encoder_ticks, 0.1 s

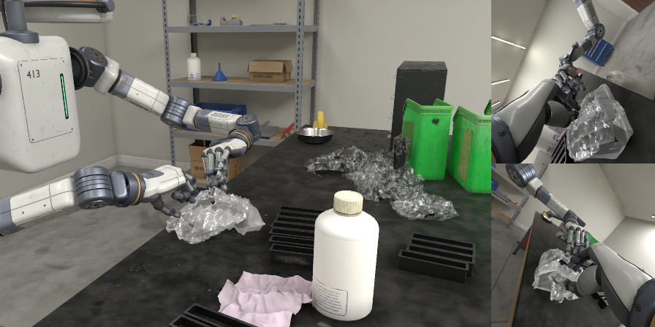R joints 18 24 -18 100 86 -60 -55, 445 -13 80, 20 55 -81, 27 76 59, 24, tips 15 27 124, 23 66 126, 6 67 126, -10 40 66, -22 39 60. L joints 46 40 -46 71 127 -73 -108, 473 85 83, 23 -60 -77, 32 79 -52, 0, tips 13 -41 124, 22 -50 126, 3 -46 124, -12 -47 122, -28 -86 109. Torso joints 498. Camera 890 -741 425, -37 88 -29, 92 38 -1
2254,2325,1842,3189,3023,1369,1421,24,15,27,124,23,66,126,6,67,126,-10,40,66,-22,39,60,2569,2503,1526,2856,3498,1213,820,0,13,-41,124,22,-50,126,3,-46,124,-12,-47,122,-28,-86,109,498

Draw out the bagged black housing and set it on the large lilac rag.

2258,2310,1829,3176,3011,1381,1415,24,15,27,124,24,66,125,6,67,126,-10,40,66,-21,39,59,2567,2503,1529,2855,3501,1212,817,0,17,-60,116,20,-36,120,4,-41,122,-12,-47,122,-28,-86,109,498
